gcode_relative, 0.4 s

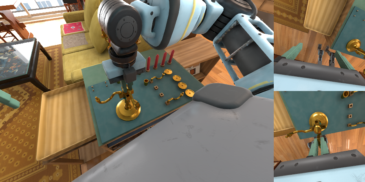R 406 -128 244, 0 0 -100, -9 -100 0, 9. L 473 225 305, 0 0 -100, 0 -100 0, 110. Base. Head -32 54. Camera 198 -39 533, 50 -31 -81, -53 -85 0

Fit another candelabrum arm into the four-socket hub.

T1 G91 G1 X-0.2 Y0.5 Z-9.2 A-0.3 B-0.1 C-0.4 S0.5
